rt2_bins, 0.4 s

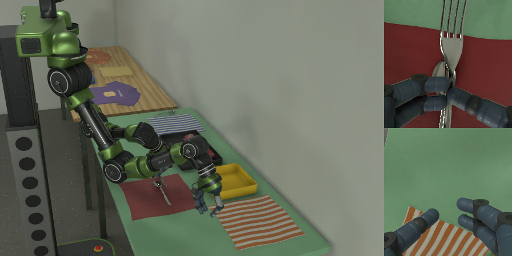R 488 -631 144, -1 0 -100, -53 85 0, 22, tips 0 -20 145, 12 19 147, -12 19 147. L 412 -215 56, -1 9 -100, 100 7 0, 0, tips 0 8 128, 12 -7 130, -12 -8 130. Base. Camera 43 -1715 1014, 30 86 -43, 95 -31 3

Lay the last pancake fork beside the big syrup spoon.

0 128 128 128 128 128 128 211 128 128 128 128 128 128 128 128 128 122 94 114 127 128 111 255 128 128 128 128 128 128 128 128 128 128 128 128
